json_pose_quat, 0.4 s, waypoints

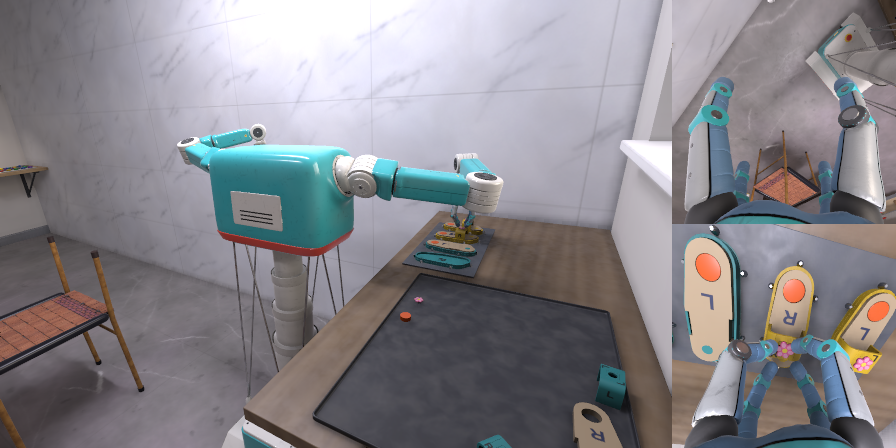R 403 -488 77, 0 -1 -100, 83 -55 1, 24, tips 0 -18 123, 20 0 123, 0 19 123, -19 0 123. L 340 376 187, 0 0 -100, 0 -100 0, 126, tips 0 73 123, 73 0 123, 0 -73 123, -73 0 123. Base. Camera -852 -707 509, 81 48 -33, 50 -87 -5
{"right": {"position": [0.403, -0.488, 0.077], "rotation": [0.004, 0.881, 0.474, -0.001], "gripper": 0.024, "thumb": [0.000, -0.018, 0.123], "index": [0.020, 0.000, 0.123], "middle": [0.000, 0.019, 0.123], "ring": [-0.019, 0.000, 0.123]}, "left": {"position": [0.340, 0.376, 0.187], "rotation": [0.000, 1.000, 0.000, -0.001], "gripper": 0.126, "thumb": [0.000, 0.073, 0.123], "index": [0.073, 0.000, 0.123], "middle": [0.000, -0.073, 0.123], "ring": [-0.073, 0.000, 0.123]}, "base": [0.000, 0.000, 0.000]}

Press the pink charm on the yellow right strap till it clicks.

{"right": {"position": [0.402, -0.489, 0.074], "gripper": 0.010, "thumb": [0.000, -0.011, 0.123], "index": [0.015, 0.000, 0.123], "middle": [0.000, 0.011, 0.123], "ring": [-0.012, 0.000, 0.123]}}
